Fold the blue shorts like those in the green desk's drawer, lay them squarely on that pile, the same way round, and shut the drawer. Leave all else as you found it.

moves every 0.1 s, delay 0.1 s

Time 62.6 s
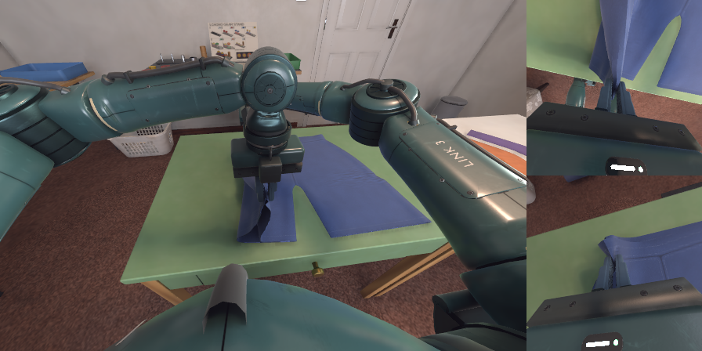C543 R493584405495582557600499509008e548531320 L501570309500600500599500514011e428527302 E491543

R502498500 L501484501e502488498
R502498501 L501487501e502485497
L501492500
hold
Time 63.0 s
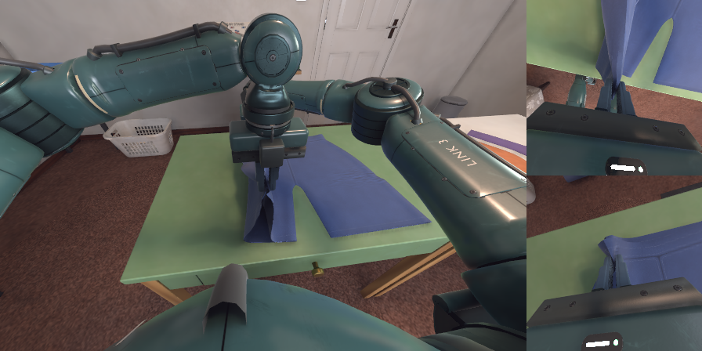C543 R494583405495582557600499509008e548531320 L502563310500600500599500514011e429522301 E491543

hold
hold
hold
hold
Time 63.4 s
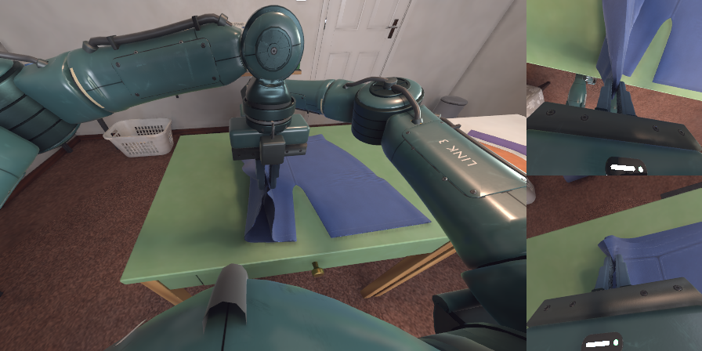C543 R494583405495582557600499509008e548530320 L502563310500600500599500514011e429521301 E491543

hold
hold
hold
B500498500
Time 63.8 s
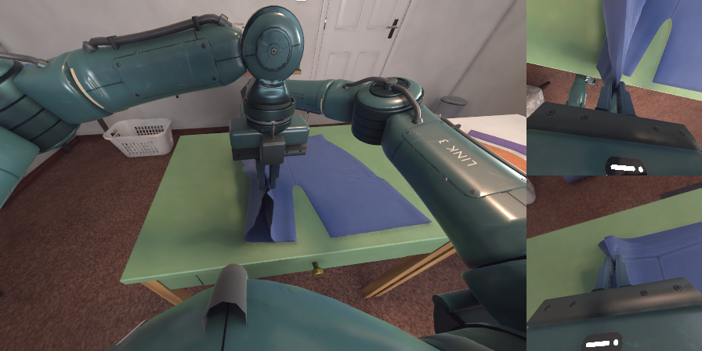C543 R494583405495582557600499509008e548530320 L502563310500600500599500514011e429521301 E491543

B500493500
B500487500
B500482500
B500477500
